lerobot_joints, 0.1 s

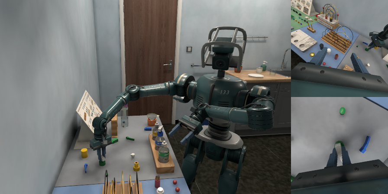R joints 85 49 -106 58 -82 71 -71, 556 -427 47, 1 0 -100, 98 -19 1, 15. L joints 100 12 -104 132 30 -92 108, 403 -45 242, 84 -27 -48, -31 -95 -1, 76. Torso joints 448. Base. Camera 1183 385 753, -74 -59 -33, -63 78 1
{"right_j1.pos": 84.8, "right_j2.pos": 48.8, "right_j3.pos": -105.8, "right_j4.pos": 57.9, "right_j5.pos": -82.1, "right_j6.pos": 70.7, "right_j7.pos": -70.8, "right_grip.pos": 13, "left_j1.pos": 100.0, "left_j2.pos": 11.6, "left_j3.pos": -104.1, "left_j4.pos": 132.1, "left_j5.pos": 29.9, "left_j6.pos": -92.3, "left_j7.pos": 108.5, "left_grip.pos": 69, "t1.pos": 447.9, "forward.pos": 0.0, "left.pos": 0.0, "turn_left.pos": 0.0}

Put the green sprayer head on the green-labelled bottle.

{"right_j1.pos": 85.4, "right_j2.pos": 49.0, "right_j3.pos": -105.8, "right_j4.pos": 58.3, "right_j5.pos": -82.2, "right_j6.pos": 71.2, "right_j7.pos": -70.6, "right_grip.pos": 0, "left_j1.pos": 100.0, "left_j2.pos": 11.6, "left_j3.pos": -104.1, "left_j4.pos": 132.2, "left_j5.pos": 29.9, "left_j6.pos": -92.3, "left_j7.pos": 108.5, "left_grip.pos": 69, "t1.pos": 448.0, "forward.pos": 0.0, "left.pos": 0.0, "turn_left.pos": 0.0}
